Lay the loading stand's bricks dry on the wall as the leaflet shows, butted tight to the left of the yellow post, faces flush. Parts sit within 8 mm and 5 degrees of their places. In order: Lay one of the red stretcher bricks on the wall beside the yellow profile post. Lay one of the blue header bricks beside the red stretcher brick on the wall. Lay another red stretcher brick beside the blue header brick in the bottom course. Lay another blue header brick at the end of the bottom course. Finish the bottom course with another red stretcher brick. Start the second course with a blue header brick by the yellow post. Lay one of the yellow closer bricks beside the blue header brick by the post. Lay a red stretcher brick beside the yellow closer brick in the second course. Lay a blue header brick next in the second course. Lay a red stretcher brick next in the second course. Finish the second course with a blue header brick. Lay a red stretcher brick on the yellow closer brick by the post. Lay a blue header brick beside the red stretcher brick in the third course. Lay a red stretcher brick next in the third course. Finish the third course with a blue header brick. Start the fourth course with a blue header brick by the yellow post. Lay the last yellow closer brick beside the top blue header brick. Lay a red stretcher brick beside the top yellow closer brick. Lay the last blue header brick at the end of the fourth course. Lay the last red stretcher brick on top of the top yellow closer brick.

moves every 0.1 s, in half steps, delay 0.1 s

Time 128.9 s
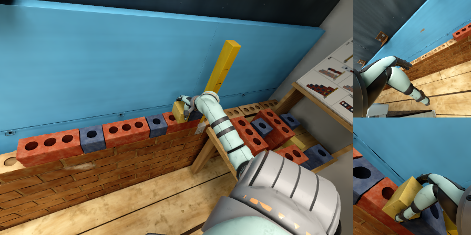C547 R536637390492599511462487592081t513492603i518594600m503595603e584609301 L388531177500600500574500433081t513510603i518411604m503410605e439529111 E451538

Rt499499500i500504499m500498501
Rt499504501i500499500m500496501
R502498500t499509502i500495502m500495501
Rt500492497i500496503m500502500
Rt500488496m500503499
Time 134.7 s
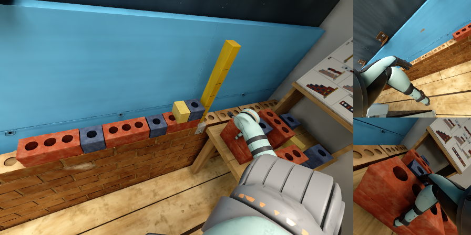C547 R616641367513599506591486540081t513484600i518602597m503595602e600604281 L388531177500600500574500433081t513510603i518411604m503410605e438529111 E451538

Rt500498499m500500499
Rt500505502i500494503m500497500
Rt500519505i500486506m500492501
Rt501534505i499478507m500487502
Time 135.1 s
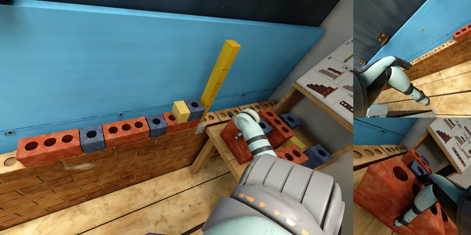C547 R616641367513599506591486540081t513486601i518599598m503592603e600604281 L388531177500600500574500433081t513510603i518411604m503410605e438529111 E451538

R500498498t502532503i499478506m500487502
Rt501528501i499476506m500484502
R500500498
Rm500484501
R500502498
R498504498
hold
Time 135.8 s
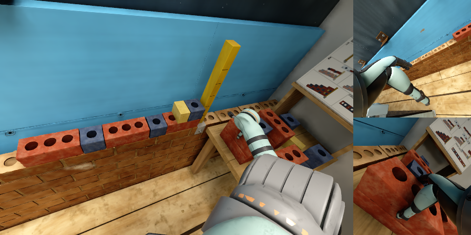C547 R616641367513599506590486540081t513496604i518594600m503589604e601604281 L388531177500600500574500433081t513510603i518411604m503410605e438529111 E451538

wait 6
R498502498
R498496498
R500492498e504496502
R500484498e504494502
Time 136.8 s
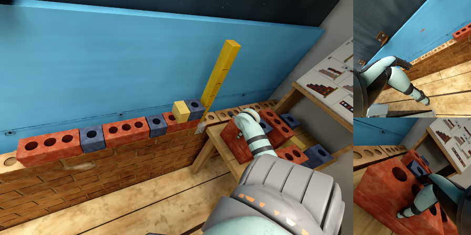C547 R616641367513599506591486540081t513496604i518594600m503590604e600604281 L388531177500600500574500433081t513510603i518411604m503410605e438529111 E451538

R500476498e502496502
R498470498t500528500i500479505e502498504
R498466498
R500468496
